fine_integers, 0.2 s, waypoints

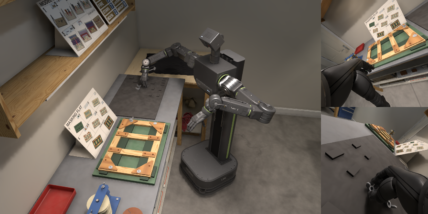R 349 -534 25, 0 0 -100, 65 76 0, 8, tips 12 28 104, 20 49 106, 5 47 105, -8 34 51, -18 33 46. L 421 330 226, 0 0 -100, -96 26 0, 81, tips 13 10 103, 18 -89 104, 3 -90 105, -11 -90 102, -24 -88 86. Base. Camera 1125 1256 1243, -36 -71 -60, -88 48 -3
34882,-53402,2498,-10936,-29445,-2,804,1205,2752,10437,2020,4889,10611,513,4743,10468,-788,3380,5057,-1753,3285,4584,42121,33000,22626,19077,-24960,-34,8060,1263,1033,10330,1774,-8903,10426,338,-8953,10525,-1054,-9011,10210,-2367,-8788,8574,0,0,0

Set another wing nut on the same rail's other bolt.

35586,-51309,9751,-11159,-29361,7,0,1361,3966,10042,1820,4089,10311,450,4405,10332,-883,3475,4752,-1753,3385,4384,42100,33067,22624,19130,-24921,-41,8060,1263,1033,10330,1774,-8903,10426,338,-8953,10525,-1054,-9011,10210,-2367,-8788,8574,-62,-45,-10
